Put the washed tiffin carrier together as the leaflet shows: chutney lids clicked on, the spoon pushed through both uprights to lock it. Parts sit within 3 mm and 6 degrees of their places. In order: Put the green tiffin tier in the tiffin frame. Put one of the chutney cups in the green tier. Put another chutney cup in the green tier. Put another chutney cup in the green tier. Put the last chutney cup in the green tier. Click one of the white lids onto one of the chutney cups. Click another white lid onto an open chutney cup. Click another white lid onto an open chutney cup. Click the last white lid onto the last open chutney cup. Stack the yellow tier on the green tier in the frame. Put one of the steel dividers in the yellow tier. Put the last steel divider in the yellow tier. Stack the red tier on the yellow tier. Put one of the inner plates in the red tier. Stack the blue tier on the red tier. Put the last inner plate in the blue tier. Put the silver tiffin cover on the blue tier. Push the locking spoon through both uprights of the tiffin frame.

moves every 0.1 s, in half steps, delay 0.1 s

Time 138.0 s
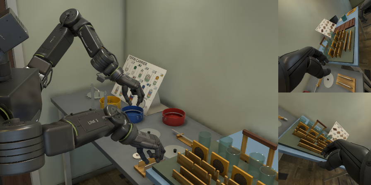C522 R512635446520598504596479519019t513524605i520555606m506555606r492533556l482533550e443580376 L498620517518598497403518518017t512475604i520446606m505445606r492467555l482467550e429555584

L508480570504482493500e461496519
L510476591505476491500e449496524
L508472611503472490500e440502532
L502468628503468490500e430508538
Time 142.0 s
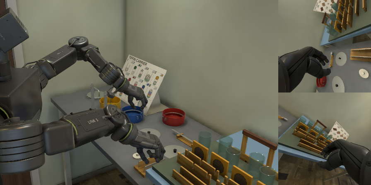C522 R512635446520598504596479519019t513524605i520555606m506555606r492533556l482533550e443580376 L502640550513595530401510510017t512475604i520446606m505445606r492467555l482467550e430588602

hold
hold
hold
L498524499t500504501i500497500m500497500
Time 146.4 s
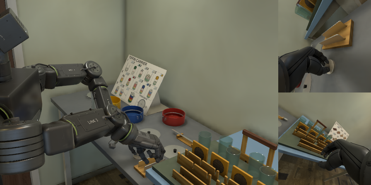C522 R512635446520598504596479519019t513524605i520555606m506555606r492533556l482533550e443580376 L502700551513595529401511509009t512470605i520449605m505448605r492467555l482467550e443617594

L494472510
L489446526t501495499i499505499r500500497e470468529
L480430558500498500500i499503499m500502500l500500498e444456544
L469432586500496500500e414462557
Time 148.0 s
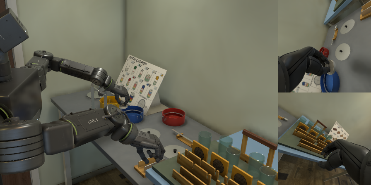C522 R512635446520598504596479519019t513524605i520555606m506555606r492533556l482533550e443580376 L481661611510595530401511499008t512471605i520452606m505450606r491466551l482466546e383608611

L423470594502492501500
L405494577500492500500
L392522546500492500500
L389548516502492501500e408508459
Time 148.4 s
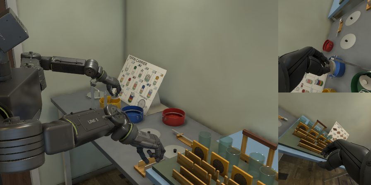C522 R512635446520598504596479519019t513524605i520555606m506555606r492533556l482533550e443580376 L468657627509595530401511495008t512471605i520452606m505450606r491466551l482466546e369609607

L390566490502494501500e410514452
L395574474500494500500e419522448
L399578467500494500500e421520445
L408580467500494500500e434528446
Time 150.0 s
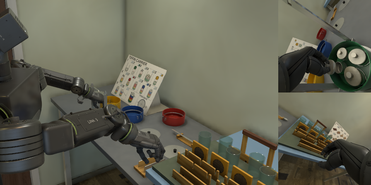C522 R512635446520598504596479519019t513524605i520555606m506555606r492533556l482533550e443580376 L450683633506595532401511488007t513471605i520452606m505450606r491466551l482466546e356616601

L506518497498500515500
L509522496496500519500
L509520496497500517500
L505518496497500512500
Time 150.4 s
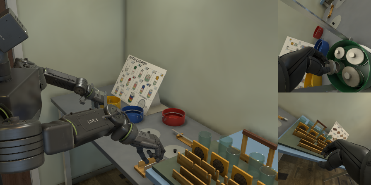C522 R512635446520598504596479519019t513524605i520555606m506555606r492533556l482533550e443580376 L451686633499595530401502488007t513471605i520451606m505450606r491466551l482466546e360615603

L501516498499500509500e517504507
L499516497t500494498i499504499
L498514499
L495512497
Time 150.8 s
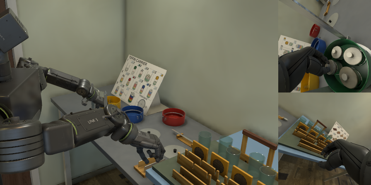C522 R512635446520598504596479519019t513524605i520555606m506555606r492533556l482533550e443580376 L451689633494595529401497488007t512471605i520451606m505450606r491466551l482466546e364615605

L494506499
L492502498
L492502498
L492502498501500494500
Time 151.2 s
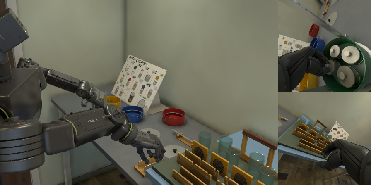C522 R512635446520598504596479519019t513524605i520555606m506555606r492533556l482533550e443580376 L450691633494595529401497488007t512471604i520452606m505450606r491466551l482466546e364616605

L494504499501500487500
L494502499501500482500
L495502497502500480500
L497502498
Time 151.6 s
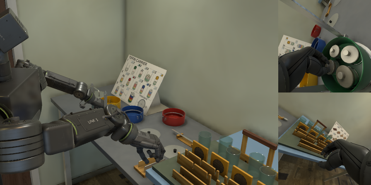C522 R512635446520598504596479519019t513524605i520555606m506555606r492533556l482533550e443580376 L450691632501595530401505488007t512471604i520452606m505450606r491466551l482466546e361618603

hold
hold
hold
L498508499
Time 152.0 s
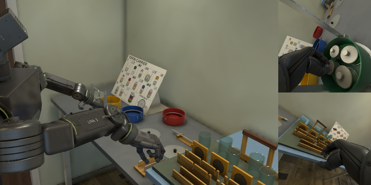C522 R512635446520598504596479519019t513524605i520555606m506555606r492533556l482533550e443580376 L450692632505595531401509488007t512471604i520452606m505450606r491466551l482466546e359620602

L498514499
L498522499
L497526501500500500500
L497526501
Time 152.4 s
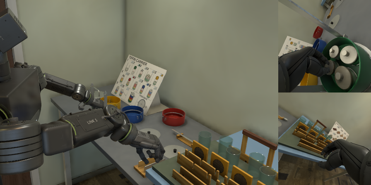C522 R512635445520598504596479519019t513524605i520555606m506555606r492533556l482533550e443580376 L450692632506595531401510488007t510472604i519453605m505451606r491466551l482466546e360620602

hold
L496518502
L496510502
L495502504
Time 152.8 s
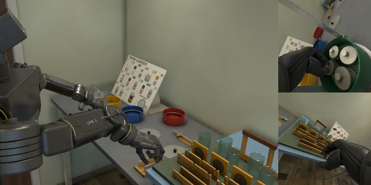C522 R512635445520598504596479519019t513524605i520555606m506555606r492533556l482533550e443580376 L450692632507595531401511488007t510472604i519454605m505451606r491466551l482466546e360621601

L496496502
L496496502
hold
hold
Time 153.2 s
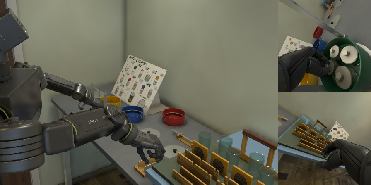C522 R512635446520598504596479519019t513524605i520555606m506555606r492533556l482533550e443580376 L450692632505595530401509488007t511471604i520453606m505450606r491466551l482466546e359620602

hold
hold
Lt500497499i500502499m500501499
Lt499500500i500501500m500501500
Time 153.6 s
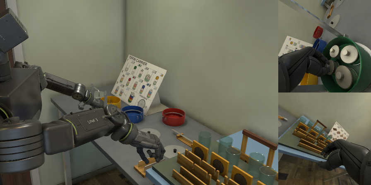C522 R512635446520598504596479519019t513524605i520555606m506555606r492533556l482533550e443580376 L450692632505595531401509488007t511471604i520453606m505450606r491466551l482466546e359620602

Lt500501500i500499500m500499500
Lt500502500i500498500m500498500
Lt500502500i500497500m500497500
Lt500503500i500497500m500497500
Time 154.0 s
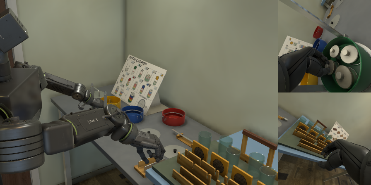C522 R512635446520598504596479519019t513524605i520555606m506555606r492533556l482533550e443580376 L450692632505595531401509488011t511473605i520451606m505449606r491466551l482466546e359620602

Lt501503500i500494500m500496500r500500502l500500501
Lm500498500l501501502
Lr500501502l501501502
Lt501500500r500500502l501501502
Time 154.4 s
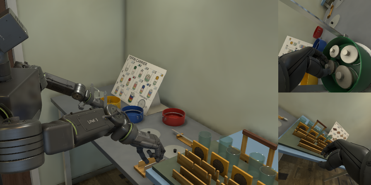C522 R512635446520598504596479519019t513524605i520555606m506555606r492533556l482533550e443580376 L450692632505595531401509488018t512476605i520446606m505445606r491466553l482467548e359620602

L499486497i499500500
L498462496r500500502l500500502
L482446487e472478488
L460444470
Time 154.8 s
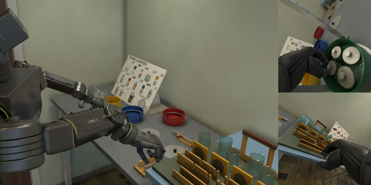C522 R512635446520598504596479519019t513524605i520555606m506555606r492533556l482533550e443580376 L450688632505595531401509488018t512476605i520445606m505445606r491466555l482467550e359618602

L435458453
L418476439
L419490440e427474446
L434498450e450470459
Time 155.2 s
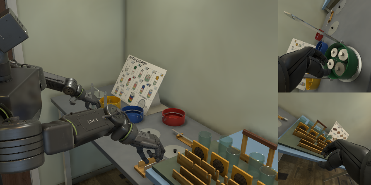C522 R512635446520598504596479519019t513524605i520555606m506555606r492533556l482533550e443580376 L439682624505595531401509488018t512476605i519445606m505445606r491466556l482467550e348615595

L458500469e474472478
L480502484e491482492
hold
hold
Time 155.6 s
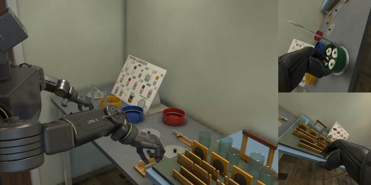C522 R512635446520598504596479519019t513524605i520555606m506555606r492533556l482533550e443580376 L432682619505595531401509488018t512476605i519445606m505445606r491466556l482467550e341611590

L497498498
hold
L500484496
L509458492498502499500
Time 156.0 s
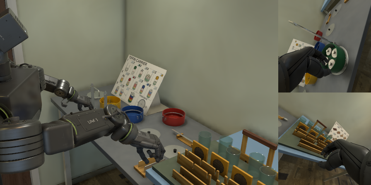C522 R512635446520598504596479519019t513524605i520555606m506555606r492533556l482533550e443580376 L432682619505595531401509488018t512476605i519445606m505445606r491466556l482467550e341610590

L519426488497504498500
L528400484494506499500e510418510
L533384480494506499500e518408508
L534376478494508499500e518408501
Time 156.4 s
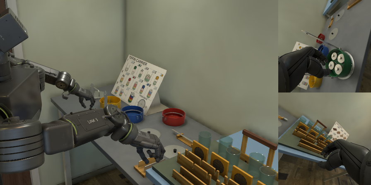C522 R512635446520598504596479519019t513524605i520555606m506555606r492533556l482533550e443580376 L436669617506596528401509490018t512476605i519445606m505445606r491466556l482467550e342601591

L535374476494508499500e516416496
L534372478495508497500e512430491
L535372479495508497500e511446493
L534372478493506496500e510462494
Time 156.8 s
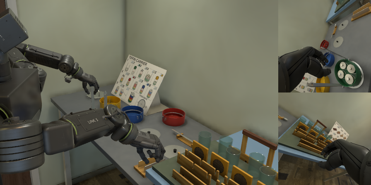C522 R512635446520598504596479519019t513524605i520555606m506555606r492533556l482533550e443580376 L442647613508597525401509494018t512476605i519445606m505445606r491466556l482467550e345586591

L535374476492508498500e512478503
L538376471492508498500e519486511
L542380460492508498500
L546388448493508496500
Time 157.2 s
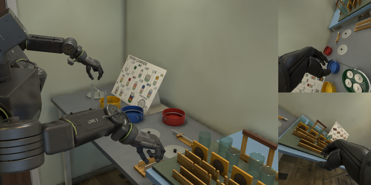C522 R512635446520598504596479519019t513524605i520555606m506555606r492533556l482533550e443580376 L449625609510597520401510498018t512476605i519445606m505445606r491466556l482467550e347581591

L552402431491508495500
L555420416490510497500
L559442402490510497500
L560464392490510497500
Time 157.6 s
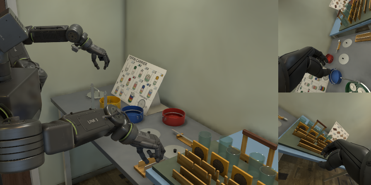C522 R512635446520598504596479519019t513524605i520555606m506555606r492533556l482533550e443580376 L458609596512598515401511503018t512476605i519445606m505445606r491466556l482467550e355577595

L561486387490508497500
L558502383490508497500
L555514381493508496500
L553522380493508496500e603484522
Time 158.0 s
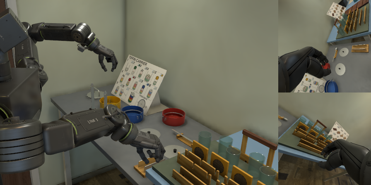C522 R512635446520598504596479519019t513524605i520555606m506555606r492533556l482533550e443580376 L469606577513599510401512507018t512476605i519445606m505445606r491466556l482467550e369574601

L553524380491508495500e610478513
L554526383490506497500e612462498
L554526383490506497500e613442477
L554526383490508497500
